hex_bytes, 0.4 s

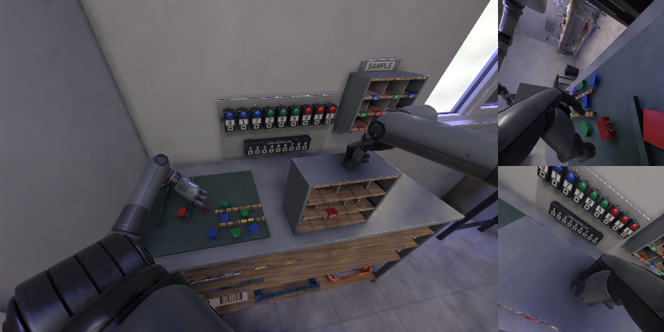R 358 364 450, -2 99 -16, -5 16 99, 0, tips 36 65 99, 25 46 64, 6 40 65, -13 37 59. L -202 561 485, 37 84 40, -77 4 63, 34, tips 17 -12 124, 27 -81 125, 6 -44 75, -13 -40 67. Base. Head 37 38. Camera 644, 0 61 79, 100 0 0

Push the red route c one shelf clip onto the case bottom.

800800800800800800FFF8008008008008008008008008008008008008B88B481891279B878A44800800800800800800800800800800800800800800800800800
